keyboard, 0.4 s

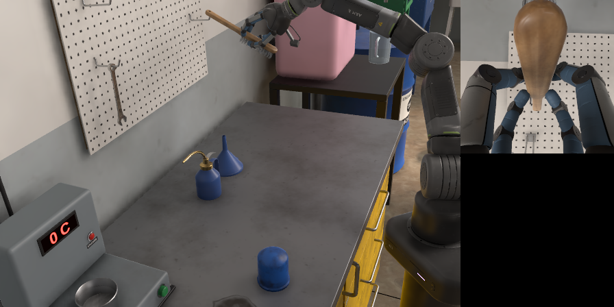R 36 410 1515, -75 55 37, -66 -58 -48, 34, tips 0 -24 146, 25 0 146, 2 26 146, -25 -1 145. Camera 1694, -3 48 88, 100 7 0

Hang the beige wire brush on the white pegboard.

> d5 f3 w10 j1 x15
